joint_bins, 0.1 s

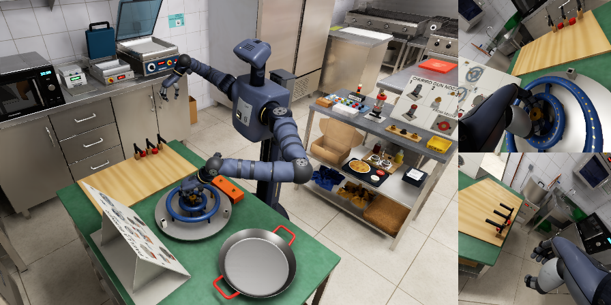R joints 136 103 -102 135 -94 89 -147, 361 -387 1098, 0 0 -100, 100 0 0, 36, tips 15 22 124, 21 72 125, 4 73 126, -13 73 122, -28 75 110. L joints 79 67 -81 106 90 -54 -8, 531 263 955, 0 1 -100, -71 70 1, 21, tips 18 -28 124, 24 -63 125, 6 -65 125, -10 -40 58, -21 -39 53. Torso joints 675. Base. Camera 854 1087 1819, -42 -69 -59, -86 51 2

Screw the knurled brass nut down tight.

128 128 128 128 128 128 128 95 128 128 128 128 128 128 128 128 128 128 128 128 128 128 128 126 120 133 112 149 111 82 19 127 130 130 128 127 129 128 127 129 128 128 128 128 128 128 128 128 128 128
